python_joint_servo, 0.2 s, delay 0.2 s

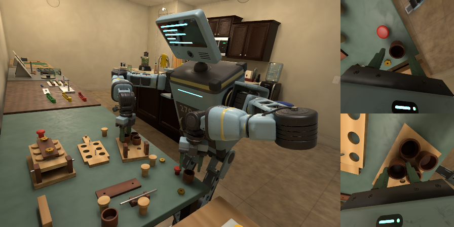R joints 116 45 -103 122 -94 80 -42, 409 -181 68, 0 0 -100, -88 -47 0, 45. L joints 124 53 -112 142 -98 76 -50, 316 204 74, 1 0 -100, -67 74 0, 64. Torso joints 435. Base. Camera 831 620 512, -64 -71 -31, -76 64 10
right.servo_j([2.019, 0.788, -1.793, 2.121, -1.647, 1.394, -0.726])
right.gripper.move(0.045)
left.servo_j([2.156, 0.923, -1.958, 2.471, -1.704, 1.335, -0.865])
left.gripper.move(0.064)
torso.move(0.435)
base.move(0.000, 0.000, 0.000)

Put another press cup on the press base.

right.servo_j([2.009, 0.783, -1.797, 2.115, -1.659, 1.387, -0.725])
right.gripper.move(0.035)
